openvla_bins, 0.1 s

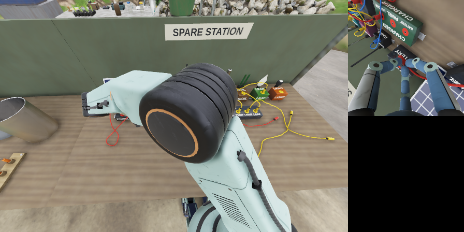R -140 -50 598, 44 -6 90, -90 2 44, 8, tips 0 -18 146, 9 2 144, -9 3 144. Base. Head -3 54. Camera 581, 0 -58 -81

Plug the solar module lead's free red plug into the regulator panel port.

134 127 124 139 117 147 0 128 128 128 128 128 128 128 128 128 128 128 128 128 128
